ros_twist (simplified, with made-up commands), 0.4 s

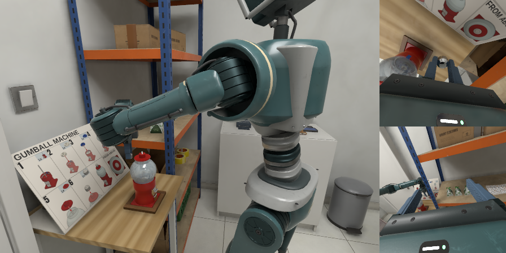R 345 -318 524, 75 66 -7, 66 -75 -1, 110. L 535 216 156, 1 -1 -100, 75 -66 1, 26. Base. Camera -194 625 526, 64 -71 -30, -74 -67 0

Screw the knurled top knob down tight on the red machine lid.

right_twist: {linear: {x: 0.000, y: 0.000, z: 0.000}, angular: {x: 0.00, y: 0.00, z: 0.00}}
right_gripper: {position: 0.110}
left_twist: {linear: {x: -0.117, y: 0.006, z: 0.191}, angular: {x: 0.01, y: 0.01, z: 0.95}}
left_gripper: {position: 0.000}
cmd_vel: {linear: {x: 0.000, y: 0.000}, angular: {z: 0.000}}
